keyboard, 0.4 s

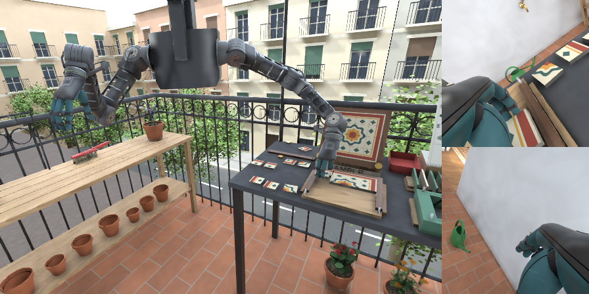R -461 158 693, 0 100 0, -8 0 -100, 96, tips 15 -12 123, 21 106 124, 4 106 125, -13 107 122. L 411 474 853, 0 100 0, 56 0 83, 50, tips 15 -13 125, 23 -78 125, 6 -78 125, -10 -43 56. Base. Camera 533, -2 36 93, 100 6 0

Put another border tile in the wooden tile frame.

L> f10 s1 i3 j5 x15
